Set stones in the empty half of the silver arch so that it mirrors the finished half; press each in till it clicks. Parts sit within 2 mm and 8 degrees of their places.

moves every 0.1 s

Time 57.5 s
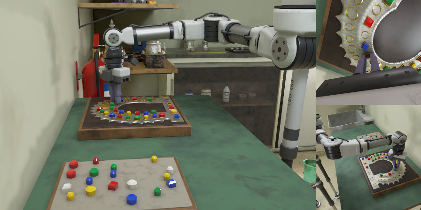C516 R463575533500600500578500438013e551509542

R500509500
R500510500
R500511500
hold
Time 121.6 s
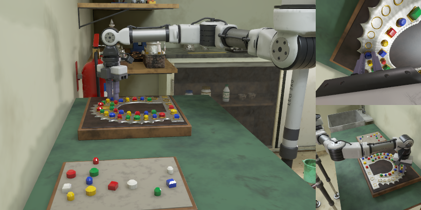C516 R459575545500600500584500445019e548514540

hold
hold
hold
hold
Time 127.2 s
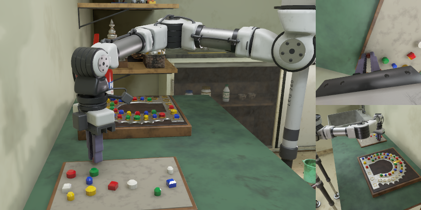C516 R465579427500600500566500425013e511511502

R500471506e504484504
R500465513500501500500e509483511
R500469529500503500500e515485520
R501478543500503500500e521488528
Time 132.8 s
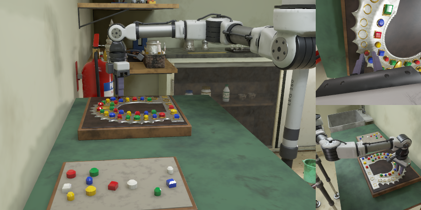C516 R465570547500600500545500411022e554510543

R509488457500502500500e508488502
R511496450e507494502
R511499447500501500500e504495501
R511500447499502500500e502495500
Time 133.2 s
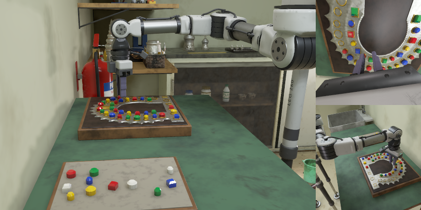C516 R469567527500600501543501410022e557506544

R511499447499502500500
R511499447499502500500
R511500447e491497496
R511500447500501500500e490493495
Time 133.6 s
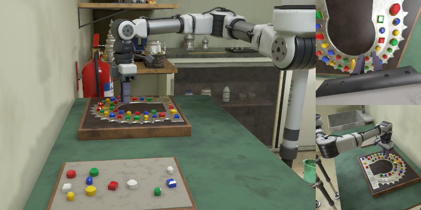C516 R475567505500600500541500409022e556504543

R511500447500502500500e486494493
R512500447e483497492
R511500447499502500500e482496491
R511500447
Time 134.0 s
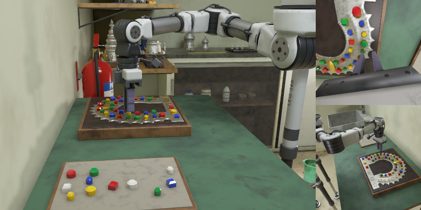C516 R481567482499600500538500408022e549502539

R511500447499502500500
R511499447e473496483
R512500447500501500500e472494481
R512500447500502500500e470496478
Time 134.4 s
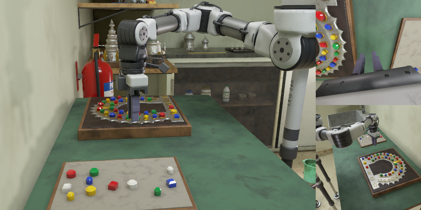C516 R486567460499600500536500407022e538500532

R511500447e469497475
R511500447499501499500e469497473
R512500448499502500500e469497469
R511500448e470497467
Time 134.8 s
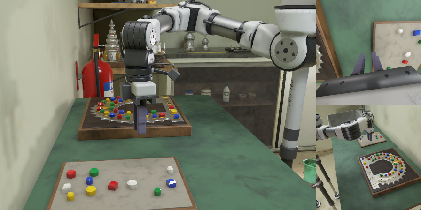C516 R492567437500600500533500406022e525499520

R511500447500501500500e470497464
R511500447500502500500e471499461
R512500447e473499458
R512500448499502500500e476499456
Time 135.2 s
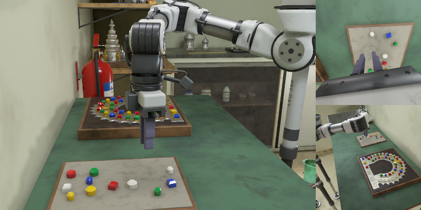C516 R497567415500600500531501405022e513498502

R511502448e478501455
R510506452500501500500e481503456
R508513464500501500500e486507466
R505518478e491510478
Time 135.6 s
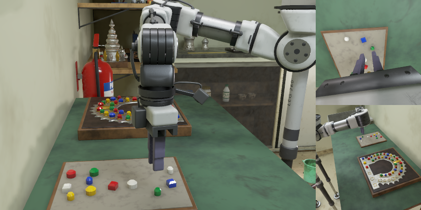C516 R502570395500600501529501404022e506499484

R502516490e496507492
R501510497e498506497
R500505500e499504501
Re500501501
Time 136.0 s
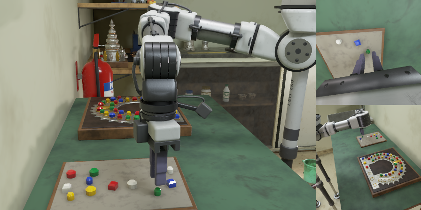C516 R503575393500600500529500404022e505502481

hold
hold
hold
hold
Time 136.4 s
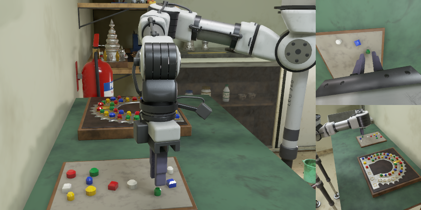C516 R503575393500600500529500404022e505502481

R500507501
R500514502
R500515501
R499512501
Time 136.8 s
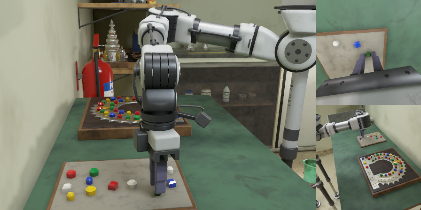C516 R503580393500600500529500404022e504504481

R500508500
R500504500
hold
hold
R500500500500500500478
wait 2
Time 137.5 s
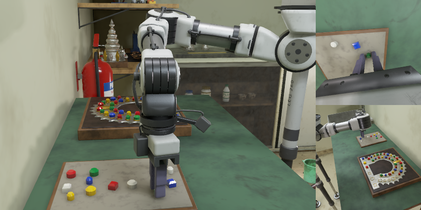C516 R503581393500600500529500404022e504505481

hold
hold
hold
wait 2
R500492500
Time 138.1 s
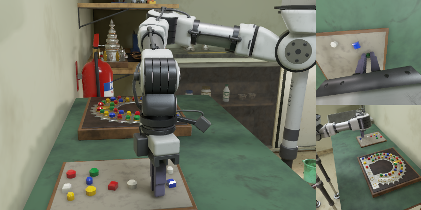C516 R503581393500600500529500404013e504505481

R500482501e502489501
R498470507e506481510
R497464515500501500500
R495469530500502500500
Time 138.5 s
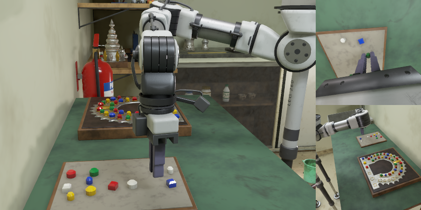C516 R502570396499600500528500404013e506499485

R492479544
R491490553500502499500e523495547
R491497555e526496546
R490500555500502500500e529499545
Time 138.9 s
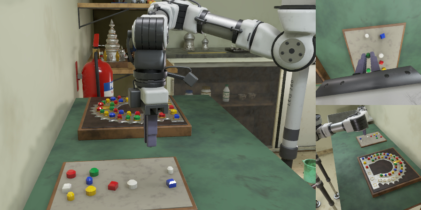C516 R498564417500600499526499403013e515496505

R490501555e531502543
R490501555501502500500e532503540
R491500555e533503536
R491500555501502500500e534503533
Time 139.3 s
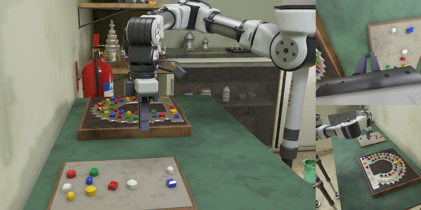C516 R493565440500600500524500403013e528498523

R490500555e535504531
R490500555500502500500e534503526
R490500555e533502522
R491500555501502500500e532503520
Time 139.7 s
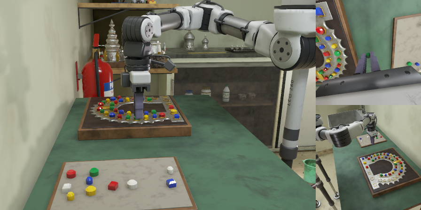C516 R488565464500600499521499402013e543499535

R491500555501502500500e530503517
R490500555500502500500e527504514
R490501555e523505511
R490501555501502500500e521506510
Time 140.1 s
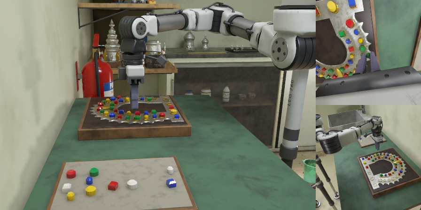C516 R483565487500600499519499402013e554501542

R491500555501502500500e519504508
R491500554e516503506
R491500554500502500500e513504505
R491501555e510504504
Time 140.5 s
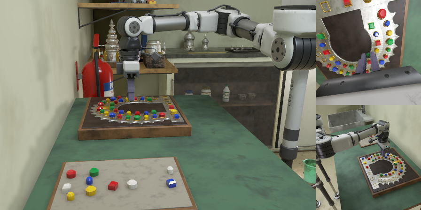C516 R479565511500600499516499401013e561503545

R490501555501502500500e505502502
R490500555501502500500e502503501
R490500554e498504500
R491501554500502500500e497507500
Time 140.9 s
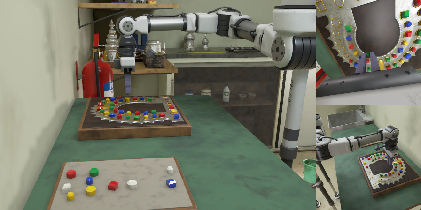C516 R474565534500600499514499401013e563505546

R491503551e494507499
R493507542501501500500e492505498
R495510530
R497510515
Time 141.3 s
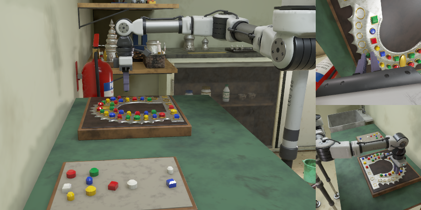C516 R471567552500600499512499401013e560508545

R498509504
R499506500
hold
hold
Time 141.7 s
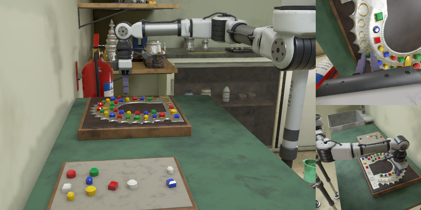C516 R470570553500600500512500401013e559509545

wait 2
R500504500
R501508500
R501510500
R500509500
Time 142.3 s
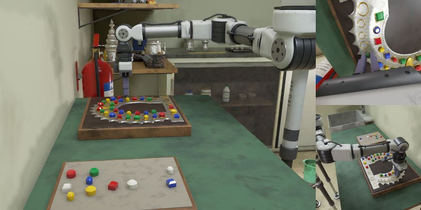C516 R470572554500600500512500401013e559511545

R500508500
R500507500
R500506500
R500509500
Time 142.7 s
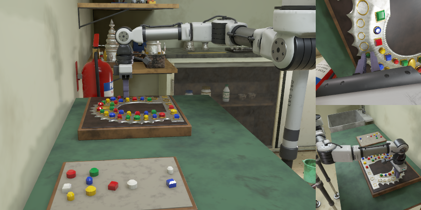C516 R470574554500600500512500401013e559512545

R500511500
R500512500
hold
hold
R500506500
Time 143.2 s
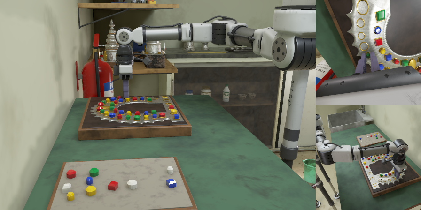C516 R470575554499600500512500401013e559513545

R500502500500500499510
R500501500500500500509
R500501500500500500500
hold
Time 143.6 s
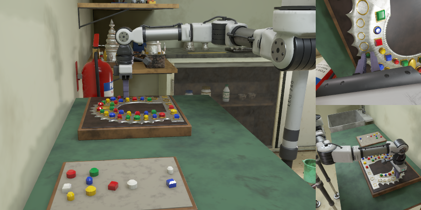C516 R470575554499600500512500401013e559513546

hold
hold
hold
hold
R500492500e500491499
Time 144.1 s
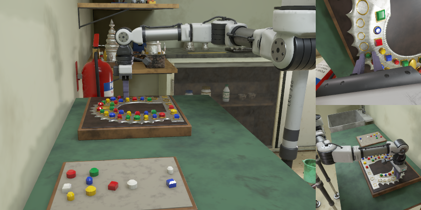C516 R470575554500600500512500401022e559513545

R500484497500500500505
R499481483500501500500
R498484468
R497490455500501500500
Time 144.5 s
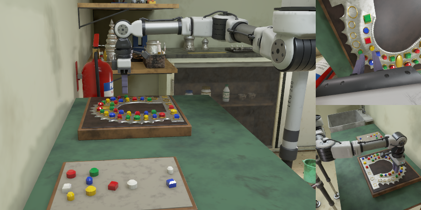C516 R470568544500600500511500401027e559508545

R497496448500502500500e496493498
R497499445499502500500e493493497
R497500445499502500500e490495496
R497500445500502500500e488498495
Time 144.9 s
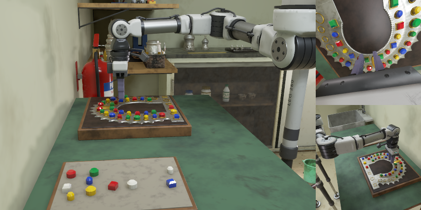C516 R469567521500600500508500400027e557506544

R497499445500502500500e484497493
R497500446499502500500e483497492
R497500446499502500500e480496490
R497500446500502500500e477497488
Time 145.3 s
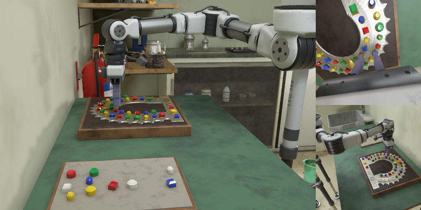C516 R469567498500600500505500400027e549504540

R497500445500502500500e475497486
R497500445e473499484
R497500446499502500500e472500482
R497500446e472498480
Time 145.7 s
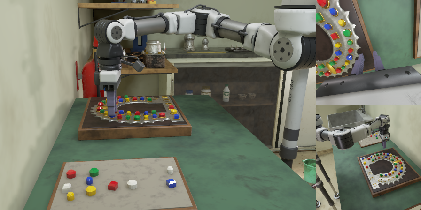C516 R468567474500600500502500400027e538503533

R497500446500502500500e471497477
R497500445500502500500e471497475
R497500445500502500500
R497500445500502500500
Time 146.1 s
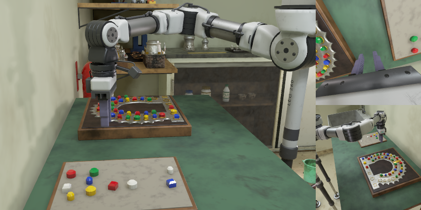C516 R468567451500600501499501400027e526502521

R498500445499502500500e472500468
R497500446499502501500e474498466
R497500446500502501500e475500464
R497502447e476503462
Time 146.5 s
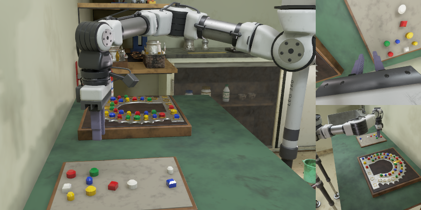C516 R467567427500600500496500400027e514502506

R498506450500501500500e479503463
R498513462499502500500
R499517476
R499516490
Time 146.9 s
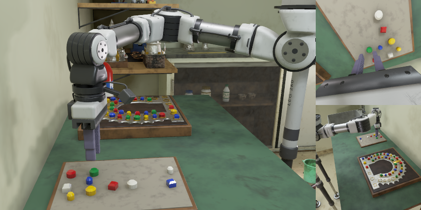C516 R467572413500600500494500400027e508505493

R500511498
R500505500
hold
hold
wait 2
